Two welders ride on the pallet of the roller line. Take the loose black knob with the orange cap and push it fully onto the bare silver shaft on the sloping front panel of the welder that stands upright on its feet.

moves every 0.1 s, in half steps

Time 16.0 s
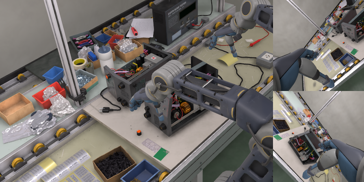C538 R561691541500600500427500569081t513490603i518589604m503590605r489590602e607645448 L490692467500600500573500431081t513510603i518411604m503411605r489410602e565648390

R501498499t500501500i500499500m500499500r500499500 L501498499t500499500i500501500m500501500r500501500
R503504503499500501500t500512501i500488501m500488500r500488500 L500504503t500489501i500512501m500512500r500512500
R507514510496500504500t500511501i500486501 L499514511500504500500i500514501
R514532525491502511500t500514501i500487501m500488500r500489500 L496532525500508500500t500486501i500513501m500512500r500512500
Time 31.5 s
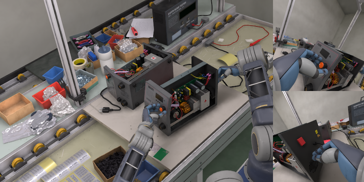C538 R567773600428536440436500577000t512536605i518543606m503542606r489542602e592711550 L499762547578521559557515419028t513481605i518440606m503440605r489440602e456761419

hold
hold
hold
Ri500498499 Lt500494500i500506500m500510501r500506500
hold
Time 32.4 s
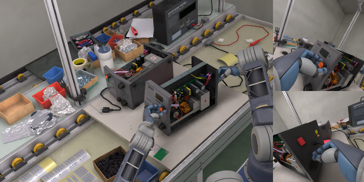C538 R567773600428536440436500577000t512536605i518543606m503542606r489542602e592711550 L500762547578521559557515419017t513477605i518447605m503449605r489450603e457762420

Li500503499
L500498497i500504499m500503499
L499498496
L496498496t500494498i500503499m500502499
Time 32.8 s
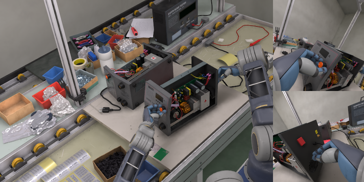C538 R567773600428536440436500577000t512536605i518543606m503542606r489542602e592711550 L500762547578521559557515419016t513476605i518447605m503449606r489453602e457762420

L495498494
L495498494
Rt501503499i500497499 Lt500493498
Lt500492498i499504499m500502499
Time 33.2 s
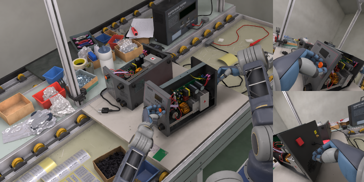C538 R567773600428536440436500577000t512536605i518543606m503542606r489542602e592711550 L499762546578521559557515419016t513476604i518447605m503449605r489453602e456761419

Li499503499
hold
hold
Rt501504499
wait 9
R506496497 Lt500494499i500502500m500501500
R514492495t501503499 Lt500498500i500501500
R526488493t501499500i500501501m500503500r500504501 Lt500501500i500499500m500499500r500499500
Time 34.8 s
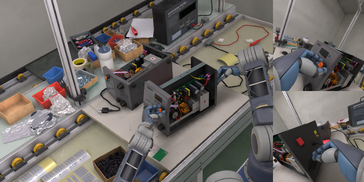C538 R569772600428536440436500577000t512536605i518543606m503542606r489542602e592710550 L499762546578521559557515419016t513477605i518447605m503449605r489453602e456761419

R534484490t501491500i500509501m500510501r500511501 Lt500503500i500496500m500496500r500496500
R539482486t501486500i500514501m500513500r500514500 Lt500505500i500494500m500493500r500493500
R540480482t500486499i499513499m500513499r500510499e533480492 L500496497t500508499i500491500m500489500r500489500
R540478482r500508499e534478490 L492494491t500506500i500494500
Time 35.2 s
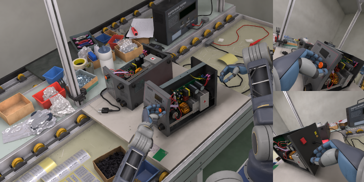C538 R576769598428536440436500577017t513525605i518555606m503554606r489554602e597707548 L498762546578521559557515419027t513482605i518441605m503443605r489447602e456761419

R539474483r500504500e533476489 L482492484t500503500r500490500
R536476480t500498500e532476487 L470486476
R536478480e527480489 L459480467t500499500
R528484486e520486490 L454474464
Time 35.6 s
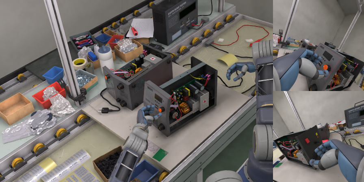C538 R584764594428536440436500577025t512520604i517558605m503558605r489558602e604702546 L492760541578521559557515419035t513485605i518438605m503437605r489437603e454753413

R517486489e516490494 L454470464
Re510494496 L463474471
R503496497 L477482481
L491492490
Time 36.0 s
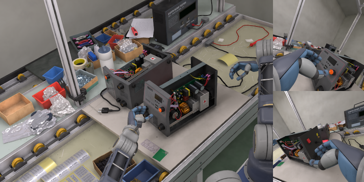C538 R587763593428536440436500577025t512520604i517558605m503558605r489558602e607700545 L484755536578521559557515419034t513484605i518438605m503437605r489437603e452740407

L499496496
hold
hold
hold
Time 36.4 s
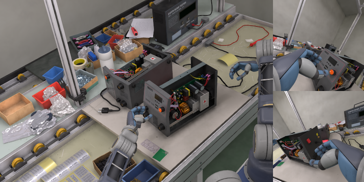C538 R587763593428536440436500577025t512520604i517558605m503558605r489558602e606700545 L484755535578521559557515419034t513484605i518438605m503437605r489437603e452740407

hold
hold
hold
hold
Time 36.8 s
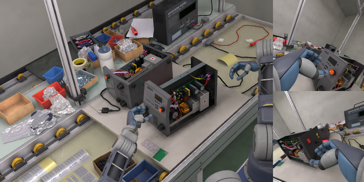C538 R587763593428536440436500577025t512520604i517558605m503558605r489558602e606700545 L484755535578521559557515419034t513484605i518438605m503437605r489437603e452740407

done
